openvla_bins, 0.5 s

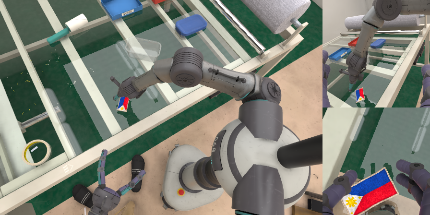R -177 -63 834, -45 3 89, 54 -79 30, 36, tips 0 -24 96, 8 24 97, -8 24 97. L -86 128 450, 39 -81 44, 83 51 21, 83, tips 0 50 96, 8 -49 97, -8 -49 97. Camera 813, 8 -38 -92

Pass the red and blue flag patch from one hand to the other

123 136 153 125 133 128 123 128 127 128 128 130 128 128 130 128 128 128 128 128 128 128 255 128 128 128 128 128 128 128 128 128
